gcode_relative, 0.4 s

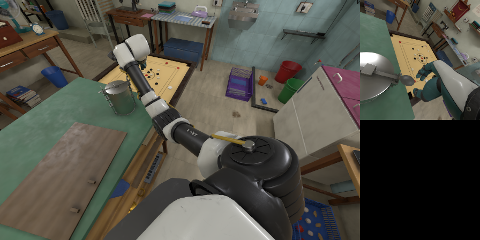R 662 -330 174, 5 -2 -100, 94 -34 6, 29, tips 15 25 125, 24 69 125, 6 69 126, -10 40 66, -21 39 60. Base. Camera 71 -56 586, 43 -44 -79, -69 -73 3

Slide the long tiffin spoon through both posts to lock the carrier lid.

G91 G1 X-1.0 Y-19.3 Z65.6 A0.0 B0.0 C0.0 S31.0
